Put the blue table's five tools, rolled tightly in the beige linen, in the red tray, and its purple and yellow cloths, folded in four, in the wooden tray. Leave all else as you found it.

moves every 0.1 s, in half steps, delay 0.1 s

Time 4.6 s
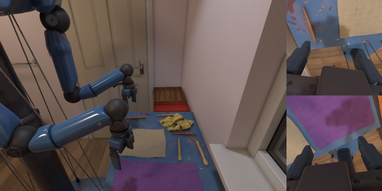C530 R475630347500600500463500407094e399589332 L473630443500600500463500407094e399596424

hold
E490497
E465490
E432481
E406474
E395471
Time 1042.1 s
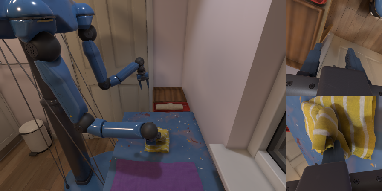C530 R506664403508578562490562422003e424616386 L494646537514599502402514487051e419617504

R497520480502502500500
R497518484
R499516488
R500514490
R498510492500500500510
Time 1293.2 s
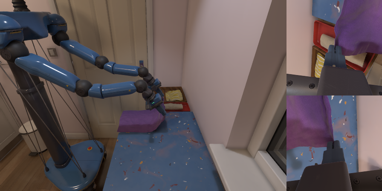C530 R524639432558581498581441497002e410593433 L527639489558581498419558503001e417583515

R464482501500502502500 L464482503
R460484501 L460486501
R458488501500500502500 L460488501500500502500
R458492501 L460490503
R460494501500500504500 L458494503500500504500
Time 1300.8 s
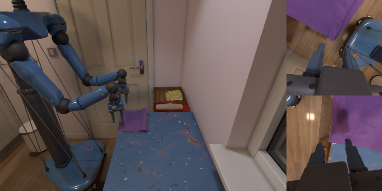C530 R451656441504599490591501541048e373622436 L451659499498595468409485461042e376622532

R508484514494472500503 L504498512482474509500
R506484514494472502500 L504498510480476513500
R506486514492474502500 L502500512479478517500
R508486512492474500500 L504500512479478517500
R508484514494472500504 L504502512479478517500
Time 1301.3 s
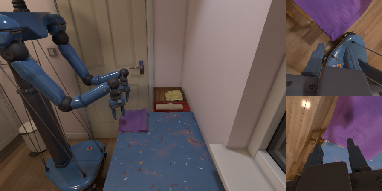C530 R453653445506599485579505561051e375620439 L452659502495587451422466448042e377622537

R508484514494472500500 L504502512479478517500
R506486512494476500500 L504502510479478517503
R502492508496486502500 L504504510481478517500
L506504510481480519500
L506504508479480519500
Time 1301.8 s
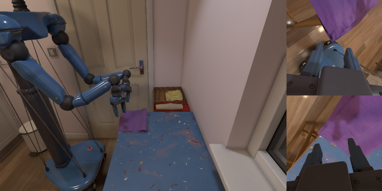C530 R454650447508598482567508574055e377619441 L454660505493575434441443442045e378621541

L506506506479478517500
R500500498 L504506506481478517500
L504506504481480517500
L504506504479484519500
L504506504479486521500
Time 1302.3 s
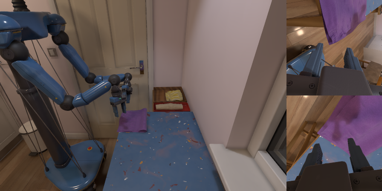C530 R454650447508598482567508574055e377619441 L456662507495556418467421448045e379620544

L504508502479488523500
L504508500479488523500
L504510502479488523500
L504510502481488523500
L502512500481488523500
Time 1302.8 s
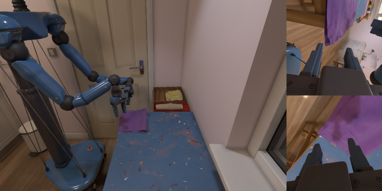C530 R454650447508598482567508574055e377619441 L457665507495539408489408461045e385617547

L502510500483490519500
L502506500490496510500
hold
L498498498500500500500
L498498498
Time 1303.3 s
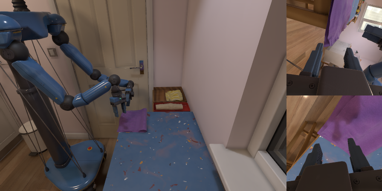C530 R454650447507598482567508574055e377619441 L457666507496531405499405469045e388615548

hold
L500500500
L498500500
L496500498 B502501500
L494500496 B503502500
L492500494 B504503500
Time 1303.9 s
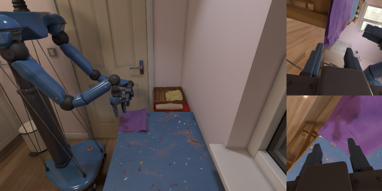C530 R455650447508598482567508574055e377619441 L457666507496531405499405469045e387616548

L490500494 B505504500
L488500492 B506505500
L486500490 B507505499
L484500491 B508505499
L482500489 B509506500
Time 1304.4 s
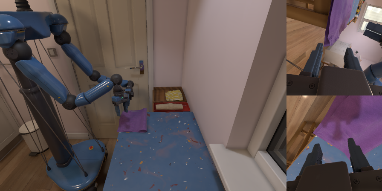C530 R458650450508598482567508574055e381619443 L457666507496531405499405469045e386619549

L481500487 B510507500
L480500489 B510507499
L478500489 B511507499
L475498485 B511508500
L475498483 B512509500
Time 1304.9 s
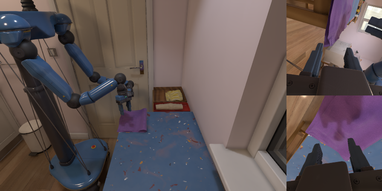C530 R465650453507598482567508573055e387619447 L457666507496531405499405469045e385623551

L475500483 B512509499
L473500485 B513509499
L473500485 B513509500
L473500483 B513509500
L473498483 B513509499
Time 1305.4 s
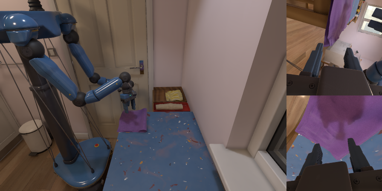C530 R472650458507598482567508573055e394619452 L457666507495531405499405469045e384625553

L471498483 B514509499
L471500483500498500500 B514509499
L473500483 B513509500
L473500483 B513510500
L473500485 B513509499
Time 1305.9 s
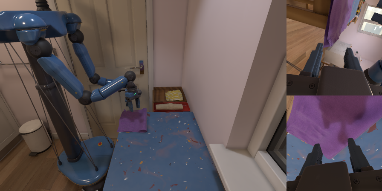C530 R479650462507598482568508573055e402619457 L457666506496531405499405469045e382627557

L475498485 B512508499
L477500485 B511508500
L477500485 B511508500
L477498487 B510507499
L479498489 B510507499
